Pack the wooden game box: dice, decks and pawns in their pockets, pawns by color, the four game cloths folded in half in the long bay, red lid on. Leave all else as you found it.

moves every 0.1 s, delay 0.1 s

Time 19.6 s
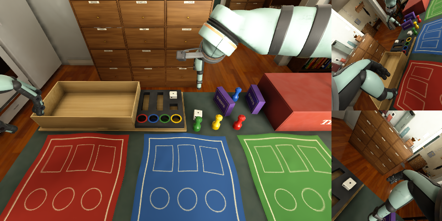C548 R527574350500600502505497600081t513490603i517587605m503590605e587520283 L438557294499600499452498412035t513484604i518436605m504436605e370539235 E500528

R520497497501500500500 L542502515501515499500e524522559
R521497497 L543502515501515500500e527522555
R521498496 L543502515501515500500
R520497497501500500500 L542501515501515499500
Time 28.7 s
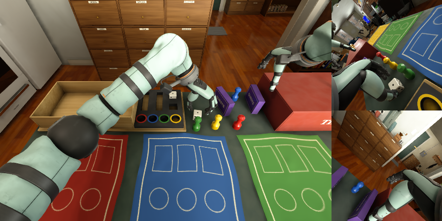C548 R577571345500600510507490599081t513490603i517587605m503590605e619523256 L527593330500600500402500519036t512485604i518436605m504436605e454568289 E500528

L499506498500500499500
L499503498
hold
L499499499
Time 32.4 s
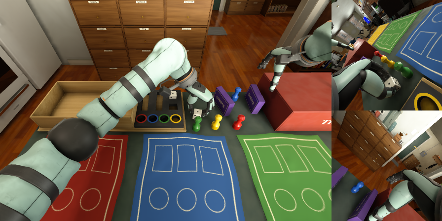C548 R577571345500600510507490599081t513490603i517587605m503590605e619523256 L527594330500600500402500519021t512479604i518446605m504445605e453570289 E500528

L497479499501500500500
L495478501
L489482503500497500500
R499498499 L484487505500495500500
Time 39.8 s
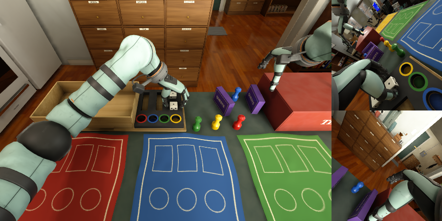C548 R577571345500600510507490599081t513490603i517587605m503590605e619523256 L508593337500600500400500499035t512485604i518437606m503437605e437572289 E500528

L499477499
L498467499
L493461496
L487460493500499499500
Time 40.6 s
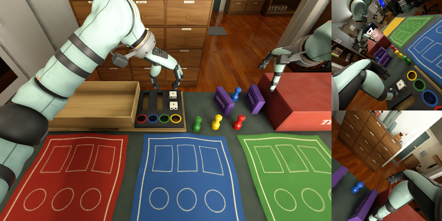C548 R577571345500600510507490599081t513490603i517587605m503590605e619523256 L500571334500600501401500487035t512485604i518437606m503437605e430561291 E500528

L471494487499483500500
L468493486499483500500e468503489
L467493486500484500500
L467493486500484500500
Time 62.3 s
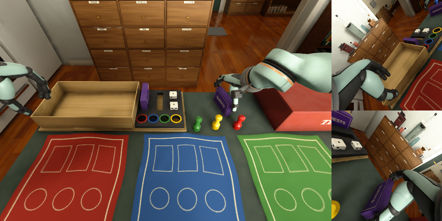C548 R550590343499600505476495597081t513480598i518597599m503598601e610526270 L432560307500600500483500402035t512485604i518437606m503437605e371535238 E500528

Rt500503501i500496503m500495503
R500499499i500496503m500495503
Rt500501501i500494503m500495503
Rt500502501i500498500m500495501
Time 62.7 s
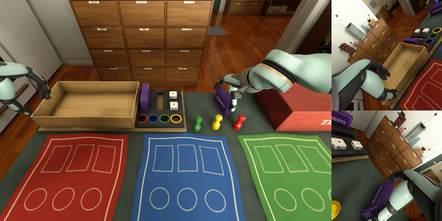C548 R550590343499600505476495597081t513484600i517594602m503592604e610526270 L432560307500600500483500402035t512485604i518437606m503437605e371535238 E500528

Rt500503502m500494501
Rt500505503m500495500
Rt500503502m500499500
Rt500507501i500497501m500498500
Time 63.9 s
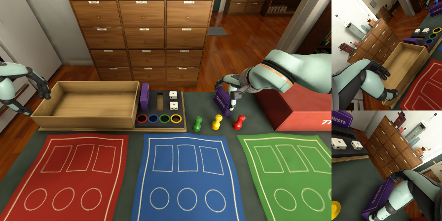C548 R550591343499600505476495597081t513491602i517589603m503587605e610526270 L432560307500600500483500402035t512485604i518437606m503437605e371535238 E500528

R500484499
R499479499
R496475499
R491474499
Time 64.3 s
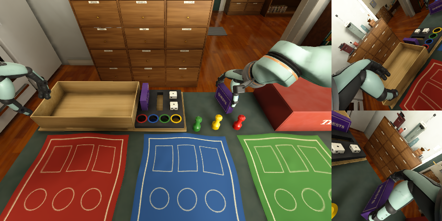C548 R550585342499600505476495597081t513491602i518589603m503587605e610524268 L432560307500600500483500402035t512485604i518437606m503437605e371535238 E500528

R482481500500501500500
R475491501500503499500
R472496501500505500500e478494516
R471498500500505500500e476494516
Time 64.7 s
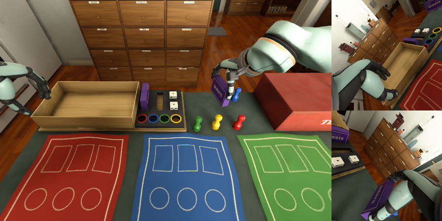C548 R543578343499600505478495597081t513491602i518589603m503587605e605520271 L432560307500600500483500402035t512485604i518437606m503437605e371535238 E500528

R471498499500504500500
R472498499500503500500
R472498500501503500500
R472498501501504500500
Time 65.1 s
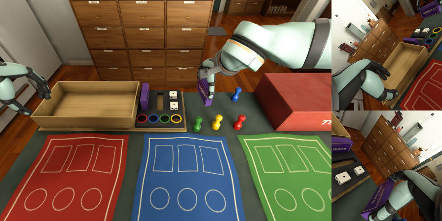C548 R530578343500600505484495599081t513491602i518589603m503587605e595518277 L432560307500600500483500402035t512485604i518437606m503437605e371535238 E500528

R472499500500504500500
R472499500500503501500
R472498500501503501500
R472498500501504500500t498512503m501491501
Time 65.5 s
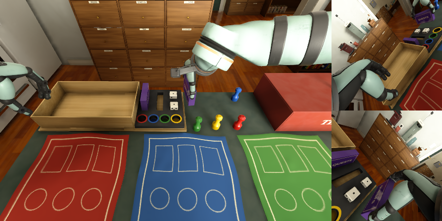C548 R517578344500600505490495599081t513491602i518589603m503587605e584517283 L432560307500600500483500402035t512485604i518437606m503437605e371535238 E500528

R472498500500504500500
R472498500500504500500
R472499500501504500500t500514503i500494502m500492501
R474501500501504501500
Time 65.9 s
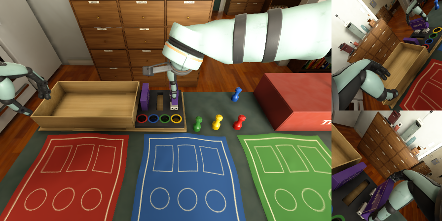C548 R505578344500600505496495600081t512489602i518588603m504587606e572517286 L432560307500600500483500402035t512485604i518437606m503437605e371535238 E500528

R480506500
R488510499
R495510499t501512502i499491502m500490500
R499507499500500500500
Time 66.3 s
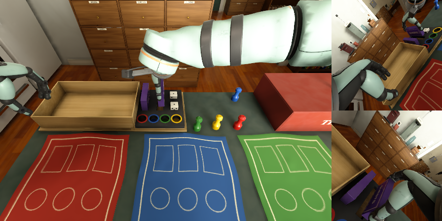C548 R496581345500600505500495600081t512491603i518590603m503588606e562519288 L432560306500600500483500402035t512485604i518437606m503437605e372535238 E500528

hold
hold
hold
Rt498509501i500488504m501487501
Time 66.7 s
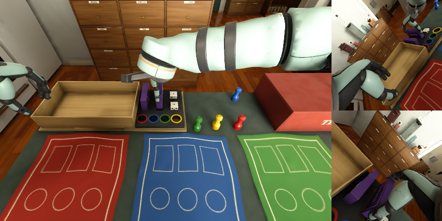C548 R495583345500600505500495600081t514493604i517592602m503590605e561520289 L432560306500600500483500402035t512485604i518437606m503437605e371535238 E500528

R502499499
hold
hold
hold
R501498498t497508501i499486504
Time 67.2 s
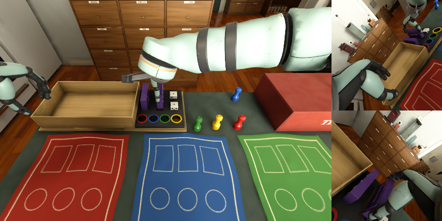C548 R495583345500600505500495600081t514493604i518593602m503590605e562521289 L432560306500600500483500402035t512485604i518437606m503437605e371535238 E500528

R501498498501501501500
R501499498502501502500
R501500498502500502500
R501500498501500502500
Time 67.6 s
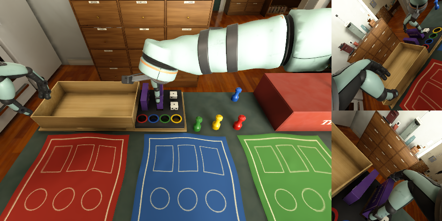C548 R495584345498600507501493600081t513492604i518592602m503590605e562521289 L432560306500600500483500402035t512485604i518437606m503437605e371535238 E500528

R501500498
R501501499
R501503499
R501504499
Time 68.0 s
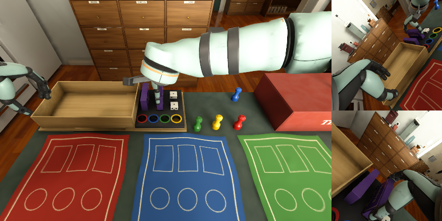C548 R495585344497600507501493600081t513492604i518592602m503590605e563521289 L432560307500600500483500402035t512485604i518437606m503437605e371535238 E500528

R501505498
R501498499
Rt497507501i499488503m501486501
Ri499486504
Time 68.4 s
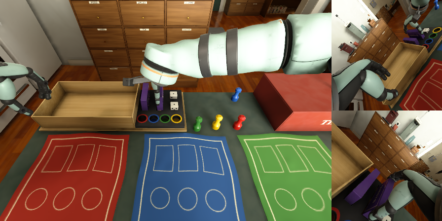C548 R495585345497600507501493600081t513492604i518592602m503590605e563522289 L432560307500600500483500402035t512485604i518437606m503437605e372535238 E500528

hold
hold
hold
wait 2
R501498498500501500500
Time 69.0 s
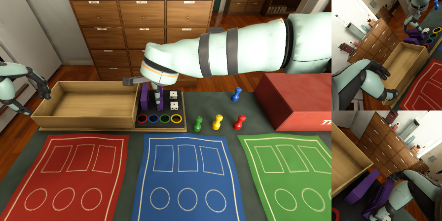C548 R495585345497600507501493600081t513491603i518591603m504589605e563521289 L432560307500600500483500402035t512485604i518437606m503437605e371535238 E500528

hold
R500498499500501500500t499508501i499487503m501487501
hold
R501500499
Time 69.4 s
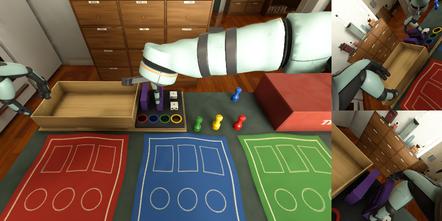C548 R495585344497600507502493600081t513492603i518591603m504589606e562521289 L432560306500600500483500402035t512485604i518437606m503437605e371535238 E500528

R501502499
R501503499
R501503499
R501503499
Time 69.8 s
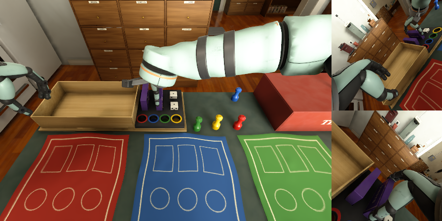C548 R495586344497600507502493600081t513492603i518591603m504589606e562522289 L432560306500600500483500402035t512485604i518437606m503437605e371535238 E500528

R501502499
R501502499
R501502499
hold
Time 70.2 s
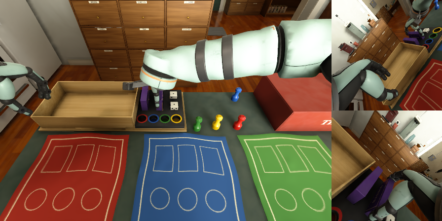C548 R495588344497600507502493600081t513492603i518591603m504589606e562523289 L432560306500600500483500402035t512485604i518437606m503437605e371535238 E500528

hold
R501500499t500507501i499488503m500488501
Rt500503501i499495502m500495501
Rt500499500i500501500m500501500
Rm500501499
Rt500499500i500500499m500501499
R501500499i500501499m500502499
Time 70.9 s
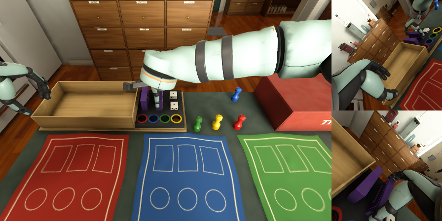C548 R495588345497600507502493600081t513488603i518594602m503591605e562523290 L432560307500600500483500402035t512485604i518437606m503437605e371535238 E500528

Rt500498500i500503498m500504498
Rt500491496i500511493m500509494
Rt499489494i500513491
Rt498492495i500507495m500504498
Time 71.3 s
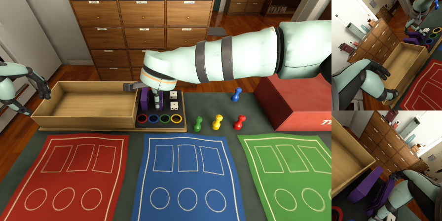C548 R495589344497600507502493600081t513483600i518600597m503597601e562523290 L432560307500600500483500402035t512485604i518437606m503437605e371535238 E500528

Rt500499498i500500499
Rt501502500i500496503
Ri500495504m500499500
Ri500495504
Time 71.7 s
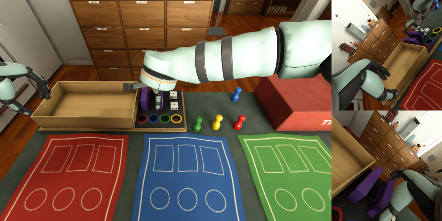C548 R495589344497600507502493600081t513479597i518603595m503600600e562523290 L432560306500600500483500402035t512485604i518437606m503437605e371535238 E500528

Rt501501501
hold
Rt500500501
Rt499500500
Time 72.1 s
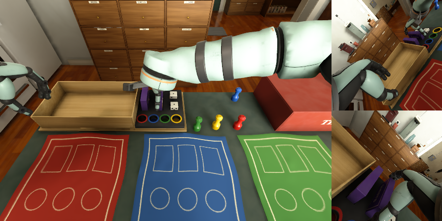C548 R495589344497600507502493600081t513480598i518599599m503599600e562523290 L432560307500600500483500402035t512485604i518437606m503437605e371535238 E500528

hold
hold
R501496499
R501492499
R501484499
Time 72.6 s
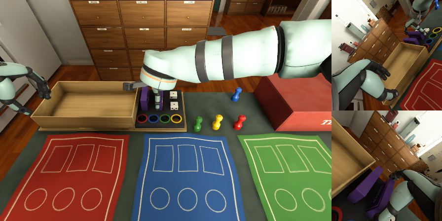C548 R495588344497600507502493600081t513480598i518599599m503599600e562523289 L432560306500600500483500402035t512485604i518437606m503437605e371535238 E500528

R501477498
R506473497
R513471495500501500500
R522479492499503500500
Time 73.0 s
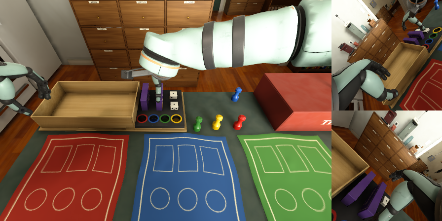C548 R496579344497600507503493600081t513480598i518599599m503599600e563518288 L432560306500600500483500402035t512485604i518437606m503437605e372535238 E500528

R529490489499505500500
R533497489499506500500
R534499488498506500500
R535499488498505499500
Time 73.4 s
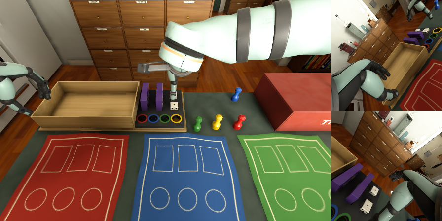C548 R509575340498600506510494599081t513480598i518599599m503599600e573513284 L432560307500600500483500402035t512485604i518437606m503437605e371535238 E500528

R534499488498505499500
R534499488499505500500
R534499488499505500500
R534499488498505499500
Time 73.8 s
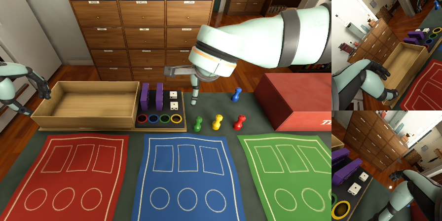C548 R523575335498600505517495598081t512480598i518599599m503599600e585512280 L432560307501600500483500402035t512485604i518437606m503437605e371535238 E500528

R534499488498505499500
R534500488498505499500
R535500488498506500500
R534499488499506500500
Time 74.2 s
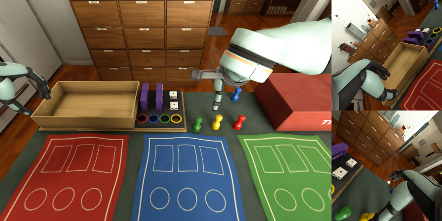C548 R538575330499600502525498597081t512480598i518599599m503599600e596511273 L432560307501600500483500402035t512485604i518437606m503437605e371535238 E500528

R533499488499505499500
R531499489499504499500
R528499491499504500500
R521499493499503500500
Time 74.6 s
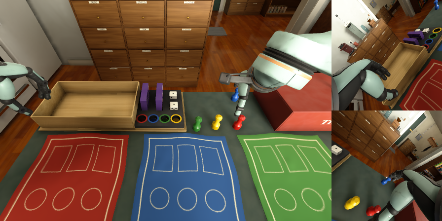C548 R552576325499600501532499595081t512480598i518599599m503599600e606512265 L432560307500600500483500402035t512485604i518437606m503437605e371535238 E500528

R513499495499502499500
R506498497
R502498498
hold
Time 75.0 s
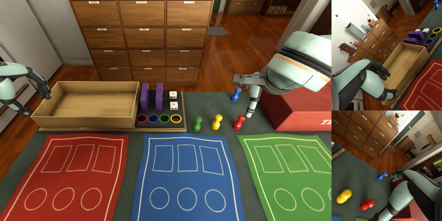C548 R557576324500600500534500594081t512480598i518599599m503599600e610513262 L432560307500600500483500402035t512485604i518437606m503437605e371535238 E500528

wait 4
R500499499
hold
hold
hold
Ri500499501
Rt500503502i500497503m500498501
Rt500506503i500493504m500495503
Rt501508504i500491504m500492504
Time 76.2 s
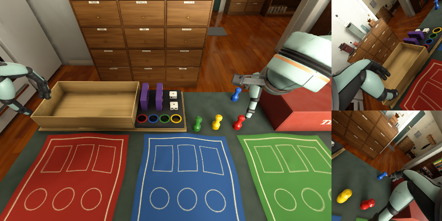C548 R557576324500600500534500594081t512480599i518598600m503599600e610513262 L432560307500600500483500402035t512485604i518437606m503437605e371535238 E500528

Rt500507503i500493503m500493504
hold
hold
Rt500501501
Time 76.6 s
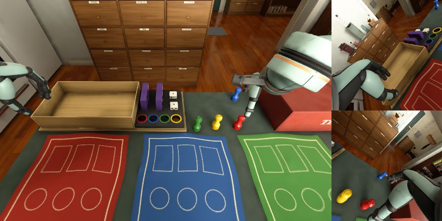C548 R557576324500600500534500594081t512488602i518590604m503591605e610513262 L432560307500600500483500402035t512485604i518437606m503437605e371535238 E500528

hold
hold
hold
R500500499t500504501i500492501m500496500
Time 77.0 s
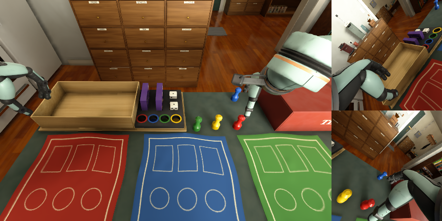C548 R557576324500600500534500594081t512489603i518589604m503590605e610513262 L432560307500600500483500402035t512485604i518437606m503437605e371535238 E500528

R500501498500501500500t500510501i500487501m500490500
R501504497t500513501i500485501m500488500
R501507496i500488500m500488500
R501509495t501508500i500488500m500488500
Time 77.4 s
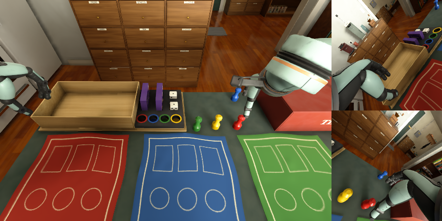C548 R557577323500600500535500594070t512496604i518577605m503581605e610513262 L432560307500600500483500402035t512485604i518437606m503437605e371535238 E500528

R501510495i500495500m500488500
R501510496500500501500t500503498i500495500m500490500
R501511497t500507499i500497500m500495500
R501511498t500502500i500498500m500499500
